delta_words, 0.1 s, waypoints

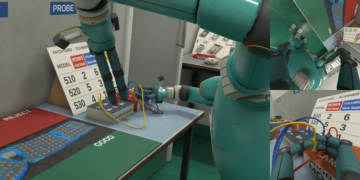R 35 466 1629, -97 2 -23, -23 -8 97, 4, tips 0 -12 129, 12 9 131, -12 9 131. L -48 180 778, 14 82 55, -43 -45 78, 126, tips 0 75 145, 12 -74 147, -12 -74 147. Base. Camera 542, 2 27 96, 100 -8 0

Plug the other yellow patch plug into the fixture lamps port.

R right 2 down 14 near 1 tipaway 0 close 4t500512492i500490494m500489494 L up 1 B500500500
